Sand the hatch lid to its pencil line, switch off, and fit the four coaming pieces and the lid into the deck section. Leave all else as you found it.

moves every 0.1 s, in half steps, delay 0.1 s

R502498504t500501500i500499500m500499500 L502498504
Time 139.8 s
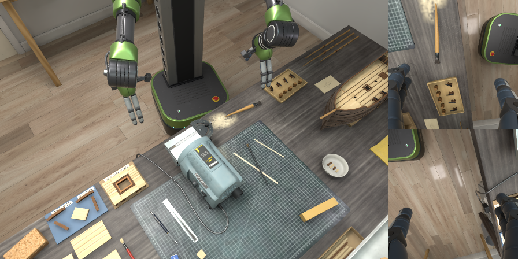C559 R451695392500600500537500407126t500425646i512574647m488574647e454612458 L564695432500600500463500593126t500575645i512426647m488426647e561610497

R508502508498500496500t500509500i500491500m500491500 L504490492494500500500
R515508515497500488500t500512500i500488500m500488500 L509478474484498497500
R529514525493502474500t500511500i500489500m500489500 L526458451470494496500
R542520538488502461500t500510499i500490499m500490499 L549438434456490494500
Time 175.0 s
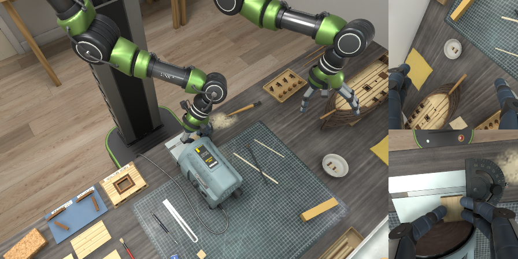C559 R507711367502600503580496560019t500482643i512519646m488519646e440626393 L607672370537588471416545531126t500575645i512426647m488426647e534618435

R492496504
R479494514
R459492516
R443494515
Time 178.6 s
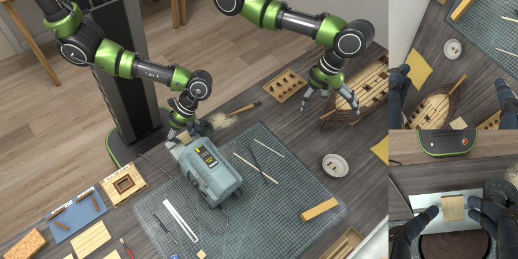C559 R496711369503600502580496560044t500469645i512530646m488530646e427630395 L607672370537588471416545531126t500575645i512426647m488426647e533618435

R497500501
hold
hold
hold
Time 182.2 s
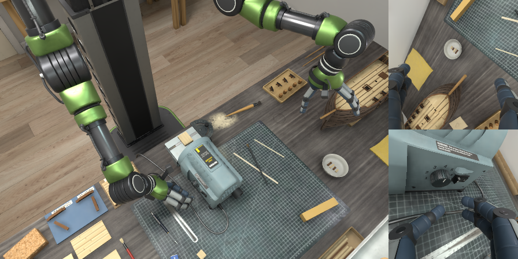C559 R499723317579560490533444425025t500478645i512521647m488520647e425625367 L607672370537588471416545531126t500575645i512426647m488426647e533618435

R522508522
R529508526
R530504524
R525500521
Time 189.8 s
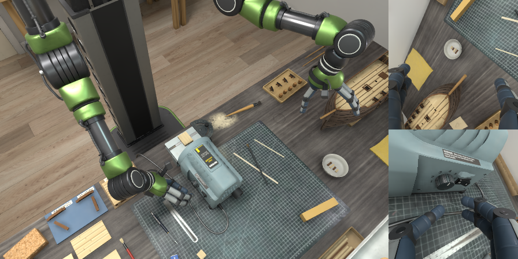C559 R498721319579560489533443425025t500478645i512521647m488520647e423627372 L607672370537588471416545531126t500575645i512426647m488426647e533618435

hold
hold
hold
hold
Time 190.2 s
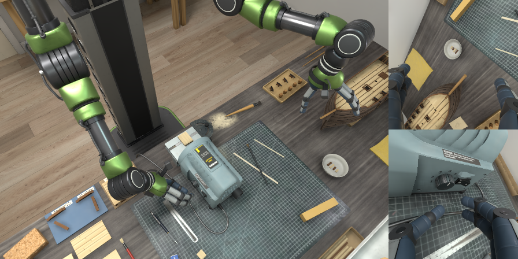C559 R498721319579560489533443425025t500478645i512521647m488520647e423627372 L607672370537588471416545531126t500575645i512426647m488426647e533618435

hold
hold
hold
hold
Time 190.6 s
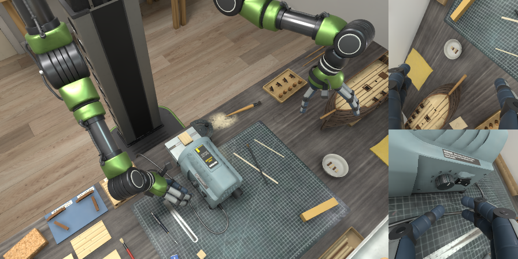C559 R498721319579560489533443425025t500478645i512521647m488520647e423627372 L607672370537588471416545531126t500575645i512426647m488426647e533618435

hold
hold
hold
hold
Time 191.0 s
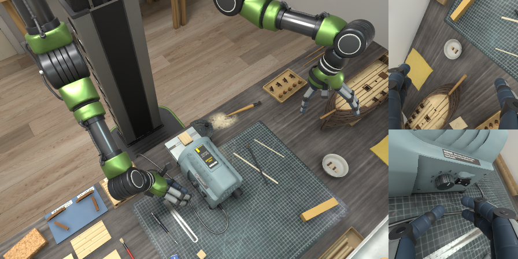C559 R498721319579560489533443425025t500478645i512521647m488520647e423627372 L607672370537588471416545531126t500575645i512426647m488426647e533618435

hold
hold
hold
hold
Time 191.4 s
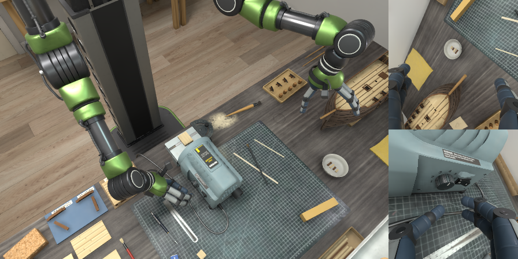C559 R498721319579560489533443425025t500478645i512521647m488520647e423627372 L607672370537588471416545531126t500575645i512426647m488426647e533618435

hold
hold
hold
hold
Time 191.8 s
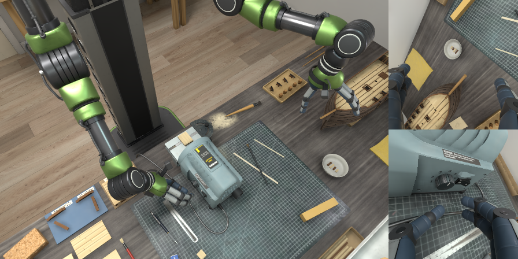C559 R498721319579560489533443425025t500478645i512521647m488520647e423627372 L607672370537588471416545531126t500575645i512426647m488426647e533618435

R471480497499500508500t500501500i500498500m500498500
R440464491501500517500t500503499i500498499m500498499
R395458488502500528500t500512496i500491497m500491497
R363464484501500536500t500502500i500499500m500499500
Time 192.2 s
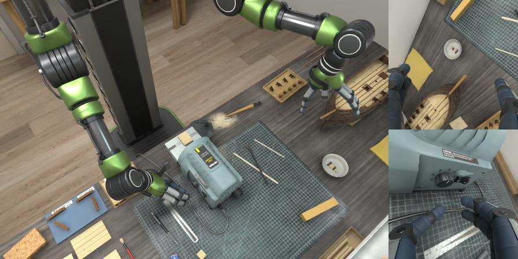C559 R494719318576564489536445425022t500480645i512519646m488519646e419629377 L607672370537588471416545531126t500575645i512426647m488426647e533618435

R338478482502500540500t500510497i500492498m500492498
R326490480501500542500t500497503i500501502m500501502
R322498479501500542500t500505499i500496499m500496499
R319502480503500545500t500496502i500503501m500503501
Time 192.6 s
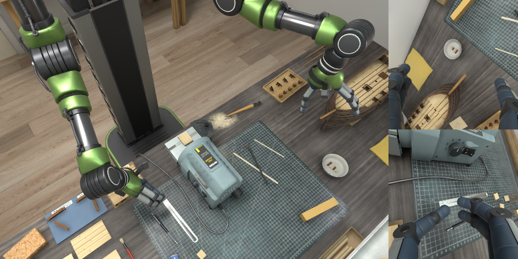C559 R469715316562578490547454425011t500486644i512514646m488514646e412631382 L607672370537588471416545531126t500575645i512426647m488426647e533618435

R319502480503500545500i500501501m500502501
R319502482503500545500
R319502482503500545500m500501501
R319502480503500545500
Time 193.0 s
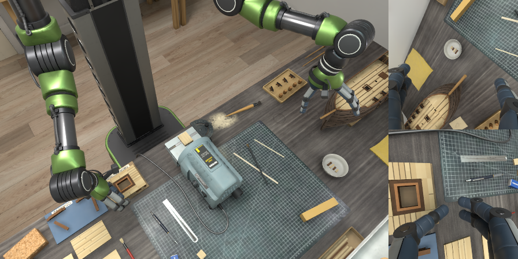C559 R441716312542590491556466424015t500484645i512516647m488516647e409631384 L607672370537588471416545531126t500575645i512426647m488426647e533618435

R319502480503500545500
R321504481503500545500
R333508483503498543500
R349514486504498541500
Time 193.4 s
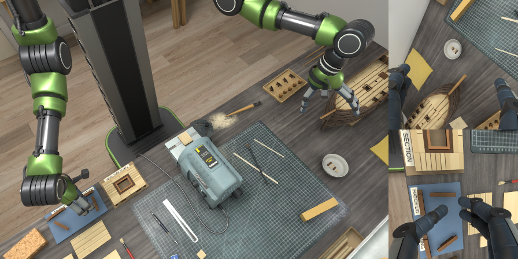C559 R413717309521597492562481424015t500483645i512516647m488516647e407631381 L607672370537588471416545531126t500575645i512426647m488426647e533618435

R382528490503498530500
R413540491
R449536496
R473524498
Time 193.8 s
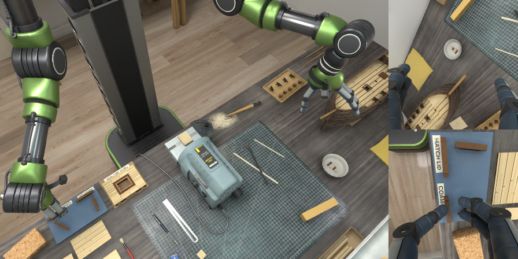C559 R395721307506600494564491424015t500483645i512516647m488516647e405630376 L607672370537588471416545531126t500575645i512426647m488426647e533618435

hold
hold
hold
hold
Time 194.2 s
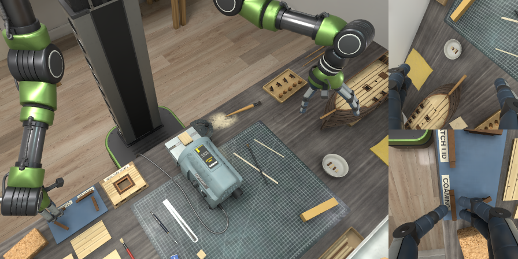C559 R393724307505600494565492424015t500483645i512516647m488516647e404629375 L607672370537588471416545531126t500575645i512426647m488426647e533618435

hold
hold
R501498503
hold
R501498503
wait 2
R499510502
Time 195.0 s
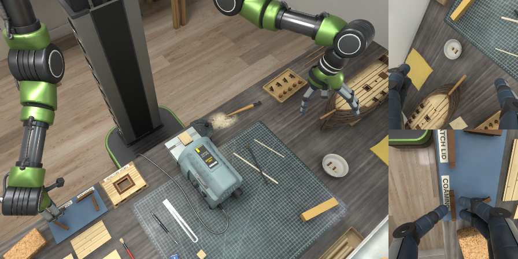C559 R393724307505600494565492424015t500483645i512516647m488516647e405629375 L607672370537588471416545531126t500575645i512426647m488426647e533618435

R499522502
R499530502
R499530502
R499522502
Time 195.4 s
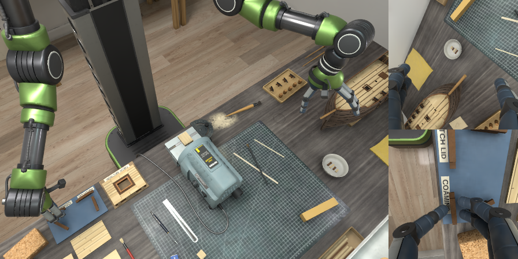C559 R393727307505600494565492424015t500483645i512516647m488516647e405629373 L607672370537588471416545531126t500575645i512426647m488426647e533618435

hold
hold
Rt500503501i500495500m500495500
Rt500504501
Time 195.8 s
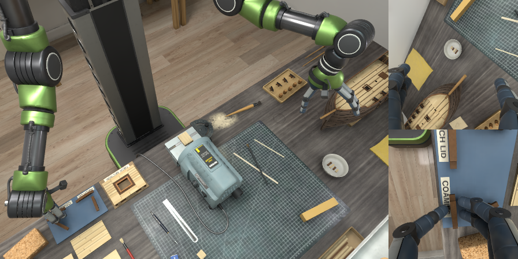C559 R393729307505600494565492424014t500484645i512515647m488516647e404628372 L607672370537588471416545531126t500575645i512426647m488426647e533618435

Ri500494500m500494500
Rt500506500i500494500m500494500
Rt500507500i500494500m500494500
Rt500503499i500499499m500499499
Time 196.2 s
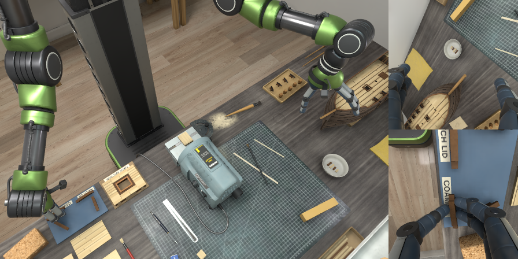C559 R393729307505600494565493424006t500486647i512510648m488510648e404628372 L607672370537588471416545531126t500575645i512426647m488426647e533618435

Rt500510495i500493496m500493496
Rt500517490i500487493m500487493
Rt500522488i500483492m500483492
Rt500520490
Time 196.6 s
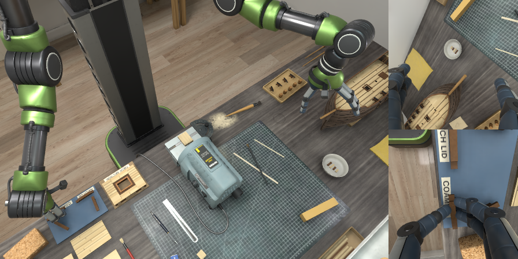C559 R393729307505600494565492424003t500489644i512510647m488510646e404628372 L607672370537588471416545531126t500575645i512426647m488426647e534618435

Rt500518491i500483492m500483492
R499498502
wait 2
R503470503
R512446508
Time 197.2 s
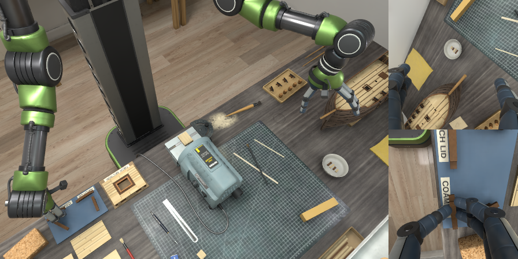C559 R393729307505600494565492424003t500490644i512510647m488510646e405629372 L607672370537588471416545531126t500575645i512426647m488426647e533618435

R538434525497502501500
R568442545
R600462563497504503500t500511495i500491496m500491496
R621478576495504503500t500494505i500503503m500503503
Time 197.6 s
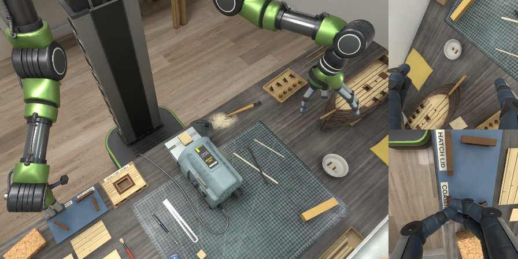C559 R399720310504600493564492424000t500497641i512502644m488502643e406631383 L607672370537588471416545531126t500575645i512426647m488426647e533618435

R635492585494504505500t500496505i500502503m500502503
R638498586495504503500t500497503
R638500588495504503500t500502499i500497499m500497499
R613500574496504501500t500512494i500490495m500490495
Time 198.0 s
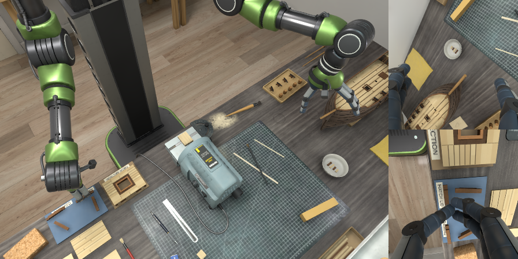C559 R420718323501599490563491423000t500494645i512505647m488505646e408633394 L607672370537588471416545531126t500575645i512426647m488426647e533618435

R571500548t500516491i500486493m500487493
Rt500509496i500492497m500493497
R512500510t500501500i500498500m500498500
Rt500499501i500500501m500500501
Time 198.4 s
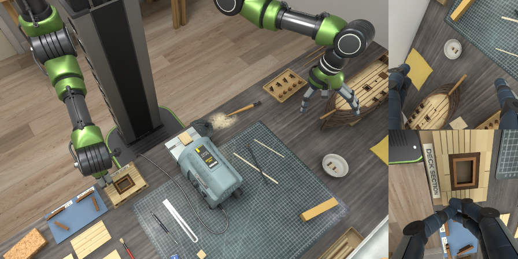C559 R431718330500599488562490422000t500497643i512502646m488503645e407633397 L607672370537588471416545531126t500575645i512426647m488426647e533618435

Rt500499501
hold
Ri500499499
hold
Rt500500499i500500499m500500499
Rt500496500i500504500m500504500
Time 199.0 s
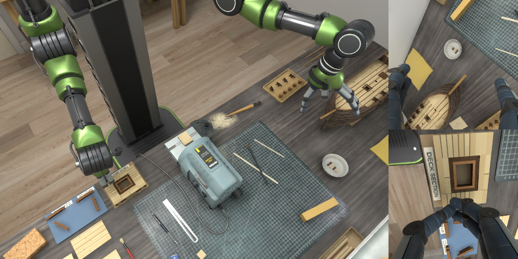C559 R432718330501599488562490422000t500495645i512504646m488504646e407633397 L607672370537588471416545531126t500575645i512426647m488426647e533618435

Rt500491501i500510500m500509500
Rt500488501i500512500m500512500
hold
hold
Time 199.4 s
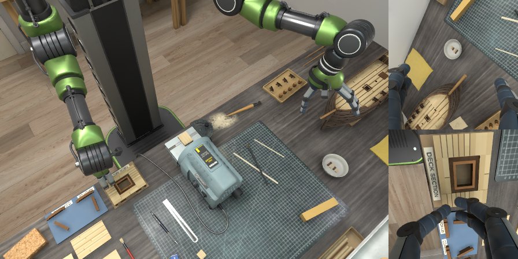C559 R432718330501599488562490422012t500485645i512514646m488513646e407633397 L607672370537588471416545531126t500575645i512426647m488426647e533618435

hold
hold
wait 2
R480480490
R457464476t500505498i500497499m500497499
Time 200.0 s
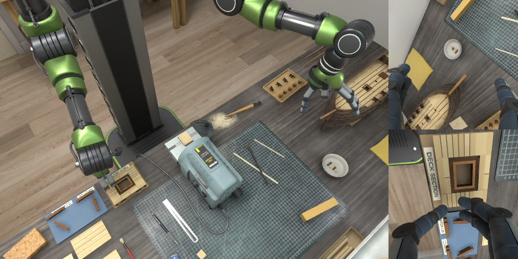C559 R431718330501599488562490422016t500483645i512516646m488516646e407633397 L607672370537588471416545531126t500575645i512426647m488426647e533618435

R422462454503498499500t500502500i500498500m500498500
R392476438505498497500t500505498i500496499m500497499
R369488425505498497500t500510496i500492497m500492497
R358496419505496497500t500501500i500499500m500499500
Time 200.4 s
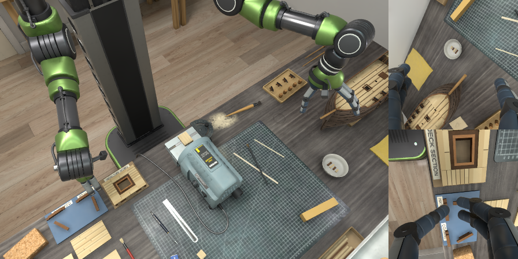C559 R418714321503599490562490422007t500488643i512512645m488512645e407633394 L607672370537588471416545531126t500575645i512426647m488426647e533618435

R356498417505496497500t500504499i500497499m500497499
R364504421505496497500t500493503i500505502m500504502
R386518436
R414536454t500495502
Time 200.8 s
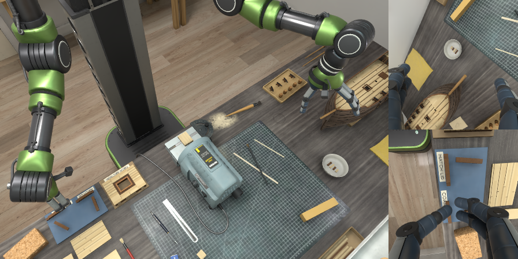C559 R397714309505600493563491423009t500487644i512513646m488512645e406631382 L607672370537588471416545531126t500575645i512426647m488426647e533618435

R443554469m500502501
R466560483
R482546492
R490526497
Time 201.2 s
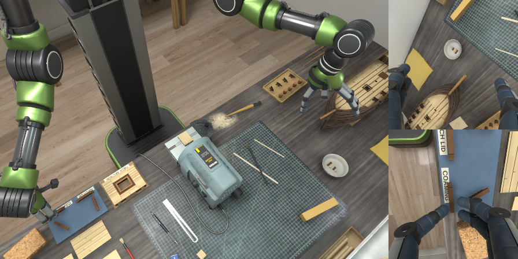C559 R390723305505600494564492423012t500485645i512514646m488514646e404629373 L607672370537588471416545531126t500575645i512426647m488426647e533618435

R496510499500500500500
hold
R499500502
hold
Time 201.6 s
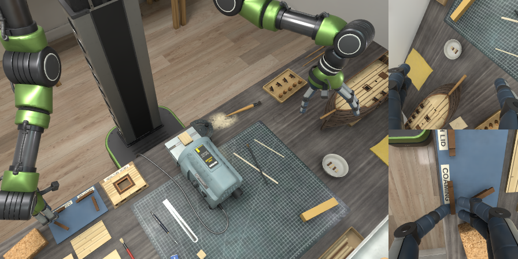C559 R389724305505600494564492423012t500485645i512514646m488514646e403628372 L607672370537588471416545531126t500575645i512426647m488426647e533618435

R499500502
R501508504
R501518504
R501526504
R499526504
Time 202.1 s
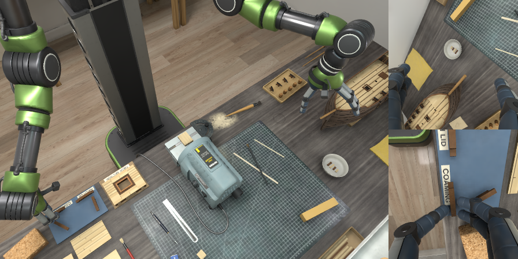C559 R389727305505600494564492423012t500485645i512514646m488514646e403628371 L607672370537588471416545531126t500575645i512426647m488426647e533618435

R499520504
hold
hold
Rt500503500i500497500m500496500
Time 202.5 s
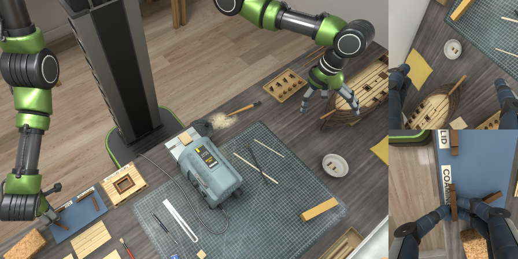C559 R389729305505600494564492423012t500485645i512514646m488514646e403628369 L607672370537588471416545531126t500575645i512426647m488426647e533618435

Ri500496500
Rt500503500m500495500
Rt500504500i500496500m500495500
Rt500499500i500496500m500498500
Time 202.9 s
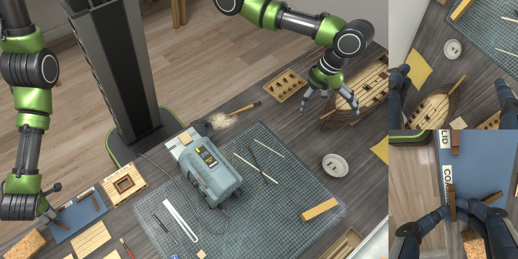C559 R389729305505600494564492423007t500487645i512511646m488510647e403628369 L607672370537588471416545531126t500575645i512426647m488426647e533618435

Rt500506497i500496498m500495497
Rt500514493i500490495m500490495
Rt500521490i500486493m500485493
Rt500519491
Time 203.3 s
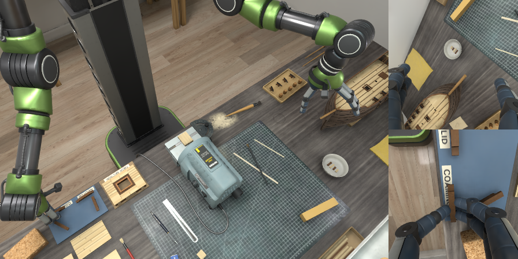C559 R389729305505600494564492423004t500489644i512510646m488509646e403628369 L607672370537588471416545531126t500575645i512426647m488426647e533618435

hold
Rt500517492m500485493
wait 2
R505470504
R515444507
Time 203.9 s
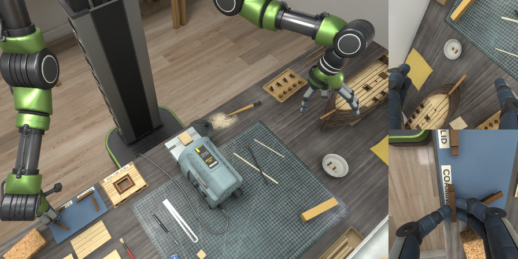C559 R389729305505600494564492423003t500489644i512510646m488509646e403628370 L607672370537588471416545531126t500575645i512426647m488426647e533618435

R545432516499500502500
R576440531497502503500
R612460544
R636478554495502503500
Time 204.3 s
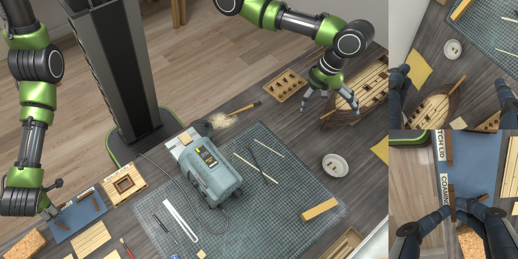C559 R397720307504600493563492423003t500489644i512510646m488509646e406631379 L607672370537588471416545531126t500575645i512426647m488426647e533618435

R651490559495502503500
R657496560495504503500
R657498560495504503500
R653500559495504503500
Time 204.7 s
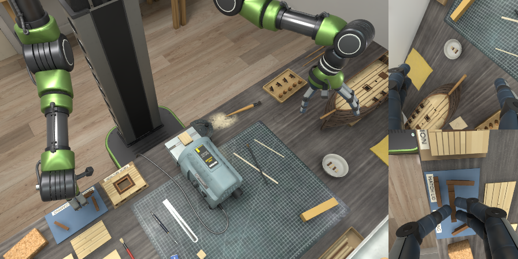C559 R420718316501599490562491422003t500489644i512510646m488509646e410632387 L607672370537588471416545531126t500575645i512426647m488426647e533618435

R636504554496504501500
R614510545496502501500
R585520535
R560528523
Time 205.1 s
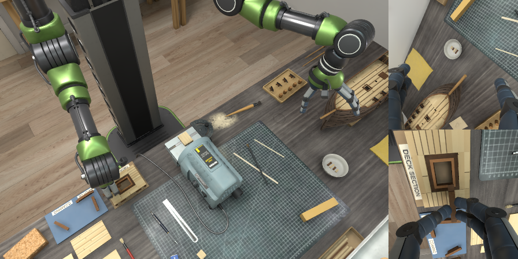C559 R440719323499599487561490422003t500489644i512510646m488509646e413632388 L607672370537588471416545531126t500575645i512426647m488426647e533618435

R535524515
hold
hold
R501502503
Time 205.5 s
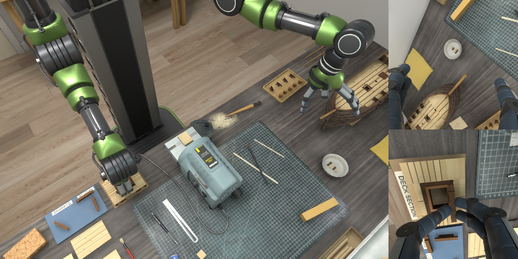C559 R446723325499599487561490422003t500489644i512510646m488509646e414631386 L607672370537588471416545531126t500575645i512426647m488426647e533618435

R499500502501500498500
hold
hold
R500504500499500502500
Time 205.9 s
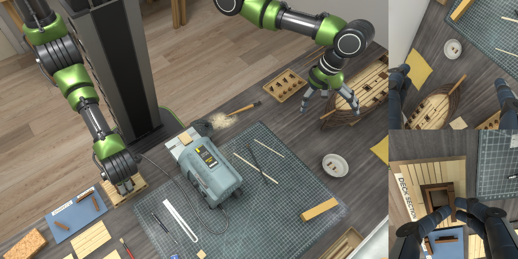C559 R446723326500599487561490422003t500489644i512510646m488509646e414631386 L607672370537588471416545531126t500575645i512426647m488426647e533618435

R501510498501498503500
R501512498
R500512500t500516493i500486493m500484492
R499508502
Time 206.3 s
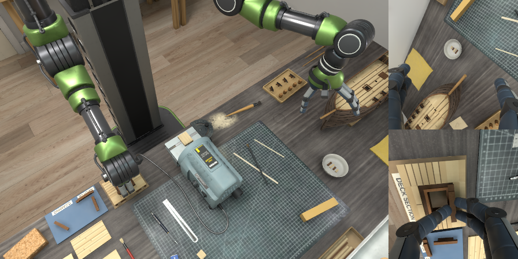C559 R447724325499599488562491422003t500489644i512510646m488509646e416631385 L607672370537588471416545531126t500575645i512426647m488426647e533618435

R501506503
hold
R504500501
R504500501
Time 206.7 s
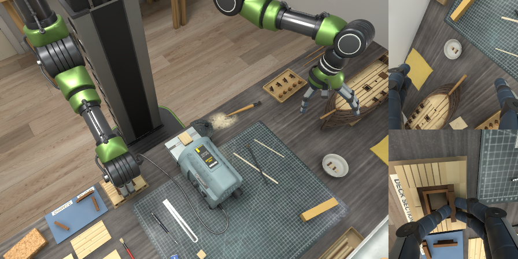C559 R447725325499599488562491422003t500489644i512509645m488509646e416631384 L607672370537588471416545531126t500575645i512426647m488426647e533618435

R504500501501500498500
R502500501504500495500
R500502500506500494500
R497502501507500492500
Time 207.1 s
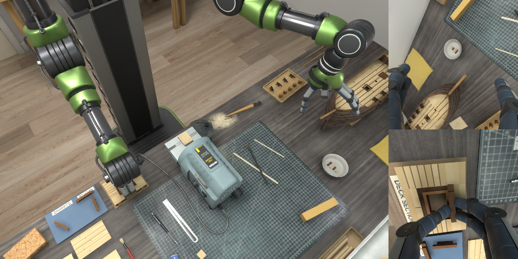C559 R448725325501599489562491422003t500489644i512509645m488509646e416631384 L607672370537588471416545531126t500575645i512426647m488426647e533618435

R497502501507500492500
hold
hold
R499502502
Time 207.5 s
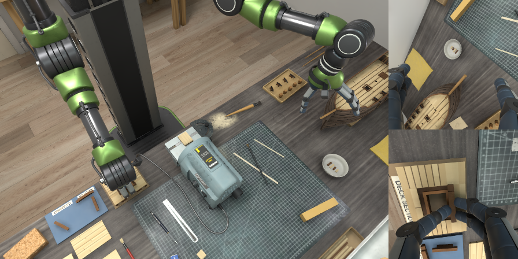C559 R447726325504600492562491422003t500489644i512509645m488509646e416631383 L607672370537588471416545531126t500575645i512426647m488426647e533618435

R499502502501500498500
hold
hold
Rt500513495i500490496m500489495
Rt500504499i500496499m500496499
